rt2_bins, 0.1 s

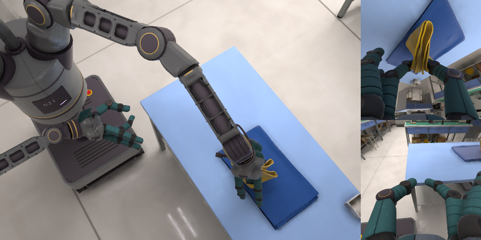R 381 257 895, 9 92 -37, 100 -9 1, 25, tips 0 -28 232, 37 164 207, 0 25 234, -37 160 211. L 923 581 956, 14 29 -95, -70 70 11, 6, tips 0 20 231, 37 -124 232, 0 -14 232, -37 -142 224. Camera 1093 177 2396, -34 17 -93, 54 84 -5

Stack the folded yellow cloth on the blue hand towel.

0 128 128 128 128 128 128 224 128 128 128 128 128 128 128 128 128 128 128 128 124 132 126 124 124 128 255 128 128 128 128 128 128 128 128 128 128 128 128
